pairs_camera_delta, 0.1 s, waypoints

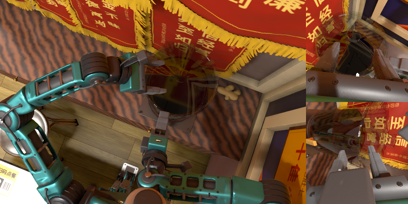R 31 59 892, 19 -71 68, 7 -68 -73, 47. L 18 -71 838, 75 5 66, 6 99 -14, 70. Camera 1267, -1 -15 -99

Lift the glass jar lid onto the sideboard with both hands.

R: position x=+14 y=+5 z=+2 rotation rx=-0.5 ry=-1.6 rz=+6.3 | L: position x=-1 y=+0 z=+0 rotation rx=-0.2 ry=-0.3 rz=-0.3
